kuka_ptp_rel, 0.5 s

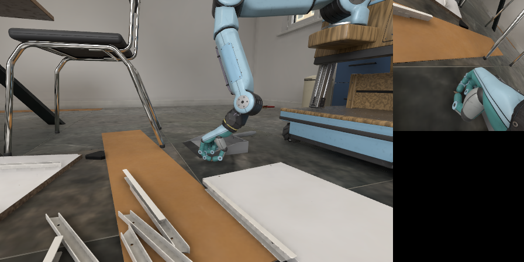R joints 18 87 24 107 40 -62 -17, 814 -81 9, 0 0 -100, 74 -67 0, 0, tips 17 37 106, 19 54 107, 7 43 68, -10 41 60, -22 40 54. Torso joints 112. Camera 1074 550 262, -30 -93 -21, -95 30 0

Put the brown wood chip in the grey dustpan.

PTP_REL {A1 0.13, A2 -1.82, A3 0.28, A4 1.69, A5 0.72, A6 -0.01, A7 -0.07}
GRIP(0.3)
